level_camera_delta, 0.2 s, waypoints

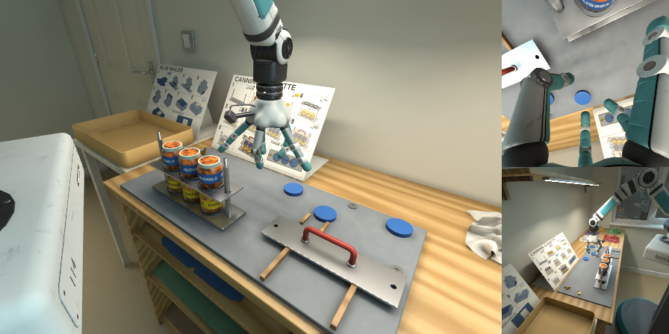R 39 290 580, -1 100 0, 43 1 90, 67, tips 0 -41 147, 111 -36 131, 25 34 147, -24 34 147, -112 -36 130. Base. Camera 1252, 0 48 88, 100 1 0

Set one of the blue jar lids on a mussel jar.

R542542518501495499499t500500500i502499498m500500500r501500500l498500498
